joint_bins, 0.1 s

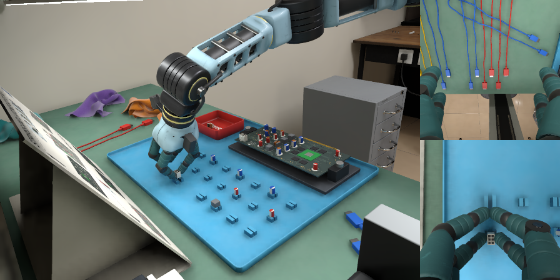R joints 80 28 -92 37 -115 83 11, 626 -417 40, 1 -42 -91, -100 -3 0, 0, tips 19 -7 131, 19 7 131, -19 12 131, -19 -12 131. L joints 96 27 -72 87 -85 111 -29, 489 103 266, 0 0 -100, 0 -100 0, 112, tips 19 66 131, 19 -66 131, -19 -66 131, -19 66 131. Torso joints 654. Base. Camera 890 139 381, -50 -75 -43, -81 58 -9

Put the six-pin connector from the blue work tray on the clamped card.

130 130 128 131 128 130 128 0 128 128 128 128 128 128 128 128 128 128 128 128 128 128 128 128 128 128 128 255 128 128 128 128 128 128 128 128 128 128 128 128 128 128 128 128
